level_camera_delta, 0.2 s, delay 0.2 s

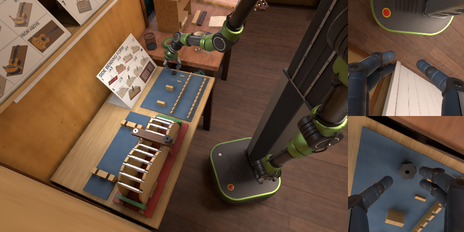R -107 978 1064, 0 100 0, 99 0 12, 42, tips 0 -30 145, 12 29 147, -12 29 146. L 397 1185 334, 0 100 0, 99 0 17, 34, tips 0 26 146, 12 -25 147, -12 -25 147. Base. Camera 1846, -8 83 56, 99 10 0

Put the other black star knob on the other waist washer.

R499511499t500500500i500500500m500500500 L500500500500500500501t500500500i500500500m500500500 B500500500
